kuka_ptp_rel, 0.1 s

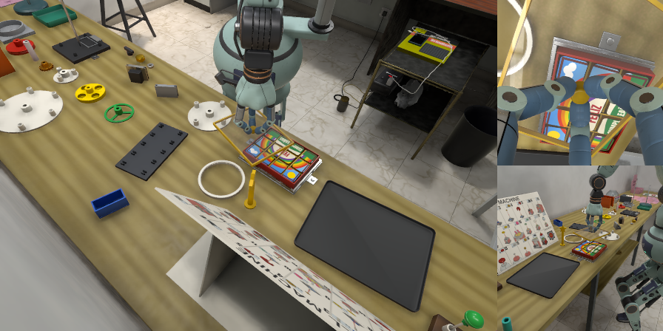R joints -3 16 122 -2 32 -126, 379 23 100, 0 0 -100, -65 76 0, 9, tips 0 -12 146, 11 6 146, -11 7 146. Torso joints 222. Base. Camera 919 45 609, -63 -3 -78, -10 99 4

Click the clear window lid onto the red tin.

PTP_REL {A1 -2.64, A2 0.93, A3 -0.94, A4 -0.96, A5 -0.05, A6 -0.43}
GRIP(0.0)
